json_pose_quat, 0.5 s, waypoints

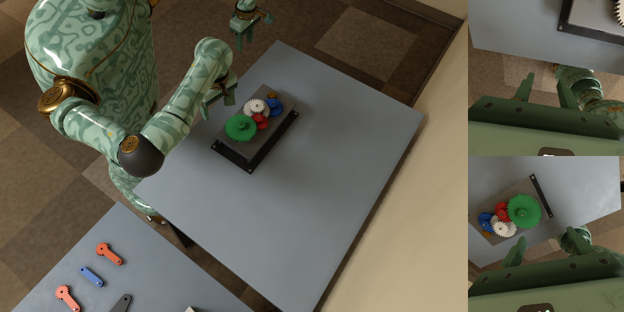R 438 -73 1047, 0 1 -100, -58 -82 -1, 80. L 434 270 986, 0 0 -100, -41 -91 0, 46. Base. Camera 633 -598 1803, -13 45 -88, 97 26 -1
{"right": {"position": [0.438, -0.073, 1.047], "rotation": [0.003, -0.953, 0.303, 0.000], "gripper": 0.080}, "left": {"position": [0.434, 0.270, 0.986], "rotation": [0.001, -0.978, 0.210, 0.001], "gripper": 0.046}, "base": [0.000, 0.000, 0.000]}

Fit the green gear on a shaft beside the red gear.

{"done": true}
